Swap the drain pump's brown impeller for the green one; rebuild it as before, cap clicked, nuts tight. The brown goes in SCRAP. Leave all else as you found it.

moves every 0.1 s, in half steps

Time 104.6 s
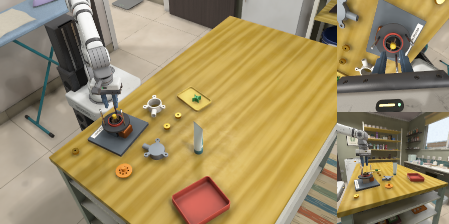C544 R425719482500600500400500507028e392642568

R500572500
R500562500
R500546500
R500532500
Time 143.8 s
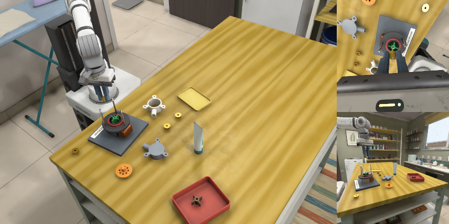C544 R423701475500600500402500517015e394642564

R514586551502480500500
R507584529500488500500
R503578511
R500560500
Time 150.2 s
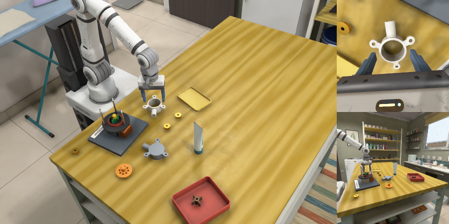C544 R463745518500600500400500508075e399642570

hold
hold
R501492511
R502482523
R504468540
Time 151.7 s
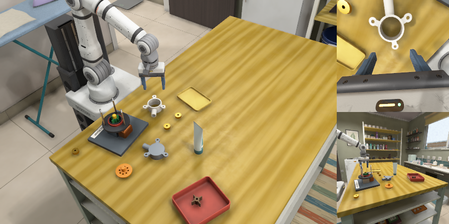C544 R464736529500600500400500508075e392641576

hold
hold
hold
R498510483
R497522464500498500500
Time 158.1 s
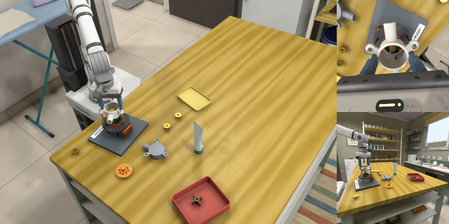C544 R424722482500600500400500507064e393642568

hold
R500504500
hold
hold
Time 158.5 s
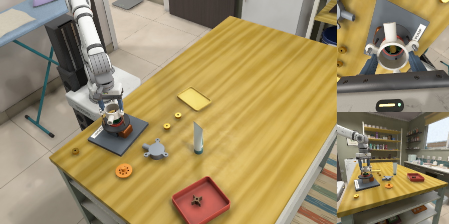C544 R425723482500600500400500507064e393642567

hold
R500510500
R500520500
R500532500
R500534500
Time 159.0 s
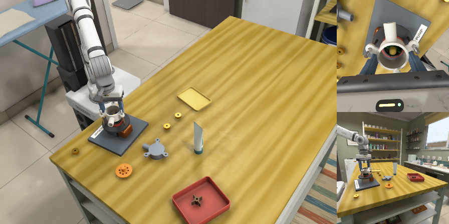C544 R425727482500600500400500507064e393642566

R500530500
R500522500
hold
R500504500
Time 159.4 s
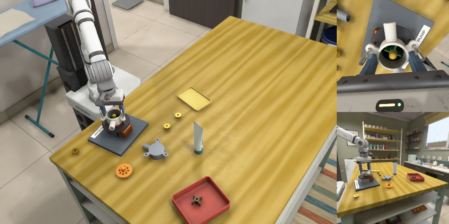C544 R425731482500600500400500507064e394642565

hold
hold
R500504500500500500512
hold
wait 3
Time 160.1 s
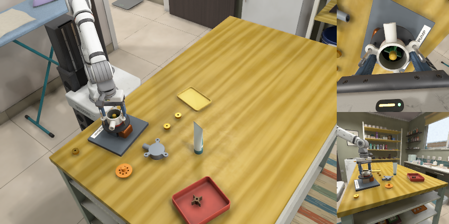C544 R425732482500600500400500507076e394642565

hold
R500490500
R500478500
R500458500
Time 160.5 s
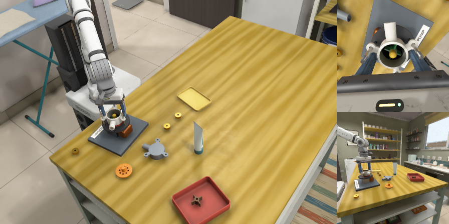C544 R425729482500600500400500507076e393642565

R500440500
R500426500
R500422500
R502424484
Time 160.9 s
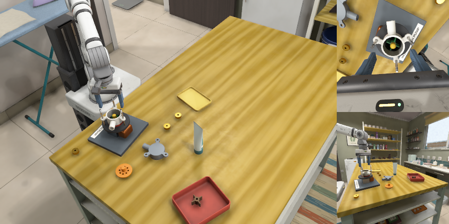C544 R425715482500600500400500507076e392642568

R509428457500504500500
R515444425500508500460
R519468404500512500460
R521494394502512500460
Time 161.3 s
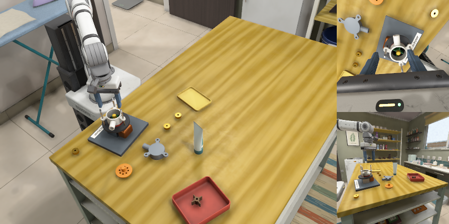C544 R428705467500600500401500513059e396643558

R522512390500512500463
R522530392500512500500
R520544400498514500500
R518562407500514500500
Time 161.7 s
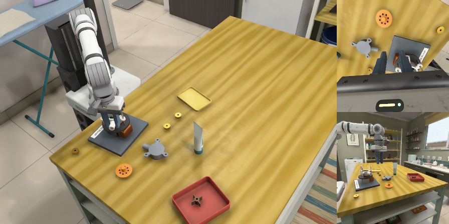C544 R432711446500600500402500522026e402651537

R517576418500514500500
R514588431498512500500
R512596445498512500500
R508600461498512500500
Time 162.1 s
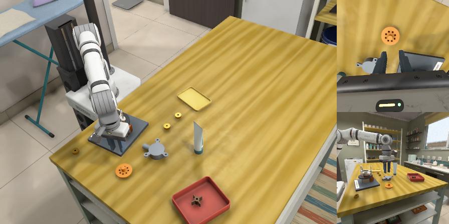C544 R435729433500600500405500530026e406660523

R505602472498514500500
R502590484498512500500
R501566494500510500500
R500540498500506500500
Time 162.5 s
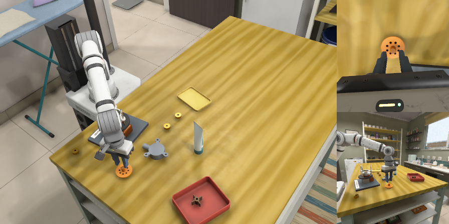C544 R435745430500600500407500538026e408665517

hold
hold
hold
R500500500
R500502500
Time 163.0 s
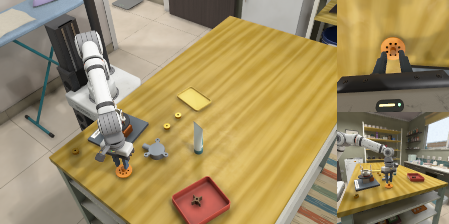C544 R435747430500600500408500538026e408665517

R500510500
R502520500
R502528500
R500528500
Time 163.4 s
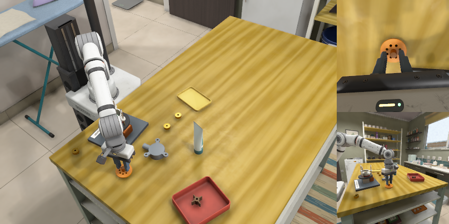C544 R436751430500600500408500538026e408666516

R498520500
hold
R500500500
R500498500500500500474
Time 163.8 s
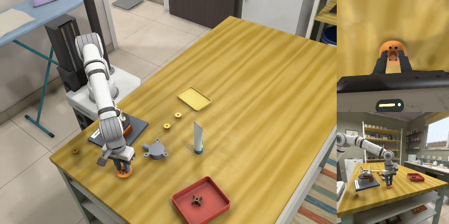C544 R435753430500600500408500538026e409666515

hold
hold
hold
hold
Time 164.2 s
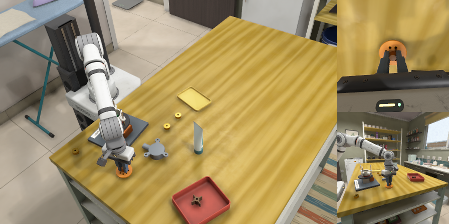C544 R435753430500600500408500538014e409666515

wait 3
R500490502
R500478502
R500448502500496500500
R499422506500494500500
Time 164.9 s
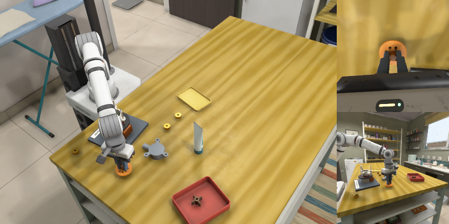C544 R435748430500600500407500537014e408665516

R499400512500490500500
R497392520500488500500
R494392530500488500500
R492396539500488500500
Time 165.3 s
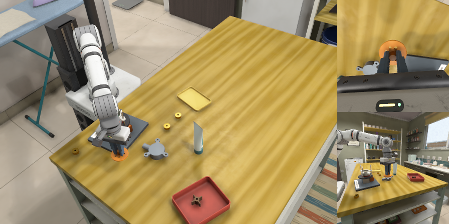C544 R435728434500600500405500530014e406660522

R488402553500488500500
R487410565500486500500
R484424578502486500500
R481436590502488500500
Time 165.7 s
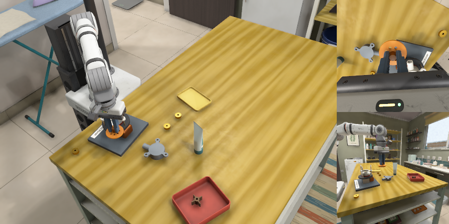C544 R432709446500600499402500521014e403652535

R478454600502488500500
R477470606500488500500
R478490608500488500500
R479506604500488500500
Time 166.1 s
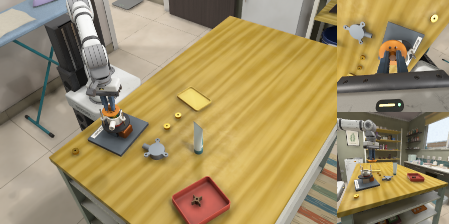C544 R428703467500600499401500513014e397644555

R480526592502488500500
R485542573502492500500
R491550541502496500500
R498550516
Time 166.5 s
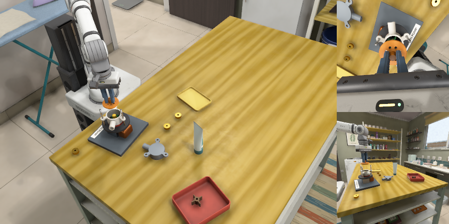C544 R425710482500600500400500507014e392642568

R500540500
R500528498
R500514500
hold
